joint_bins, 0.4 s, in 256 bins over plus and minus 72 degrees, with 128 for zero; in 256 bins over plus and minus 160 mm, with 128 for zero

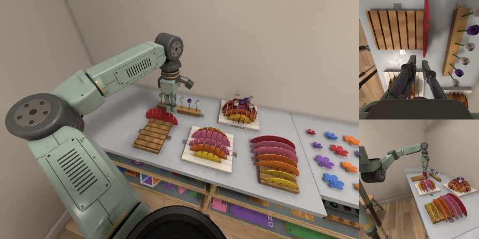R joints -53 106 77 100 72 99 60, 710 -1 127, -1 -1 -100, 93 -36 0, 14. Torso joints 561. Base. Camera 238 -5 514, 72 -4 -70, -6 -100 0

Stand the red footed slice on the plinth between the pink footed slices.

127 126 131 113 133 129 145 30 128 128 128 128
